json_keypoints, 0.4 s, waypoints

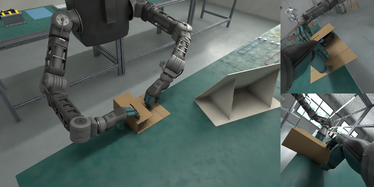R 603 -223 855, 5 61 -79, 5 79 61, 65, tips 15 7 124, 21 87 126, 5 87 125, -12 88 122. L 548 -39 818, 0 -4 -100, -1 100 -4, 33, tips 15 -21 125, 21 -70 126, 4 -69 126, -12 -70 121. Base. Camera 1070 -518 1492, -60 46 -66, 60 80 1
{"right": {"points": [597.7, -295.3, 950.2, 601.3, -256.3, 829.1, 605.5, -188.8, 880.9], "thumb": [15.2, 6.8, 124.0], "index": [21.0, 87.1, 125.6], "middle": [4.5, 87.0, 125.2], "ring": [-12.3, 87.8, 121.8]}, "left": {"points": [547.8, -34.1, 938.3, 547.3, -12.3, 817.3, 548.0, -65.7, 819.5], "thumb": [15.0, -21.2, 124.6], "index": [21.1, -70.0, 125.6], "middle": [4.0, -69.4, 125.6], "ring": [-12.3, -69.7, 121.5]}, "base": [0.0, 0.0, 0.000]}

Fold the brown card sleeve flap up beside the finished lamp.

{"right": {"points": [596.2, -293.4, 941.8, 598.5, -251.5, 824.1, 602.6, -194.9, 865.1], "thumb": [15.3, 6.7, 124.0], "index": [20.9, 86.6, 125.6], "middle": [3.9, 71.1, 123.3], "ring": [-12.3, 87.6, 121.8]}, "left": {"points": [546.5, -25.1, 932.1, 545.4, -20.1, 810.7, 545.9, -58.3, 815.2], "thumb": [14.6, -28.5, 124.4], "index": [21.1, -69.5, 125.1], "middle": [4.0, -69.3, 125.0], "ring": [-12.3, -70.5, 121.5]}, "base": [0.0, -0.1, 0.000]}
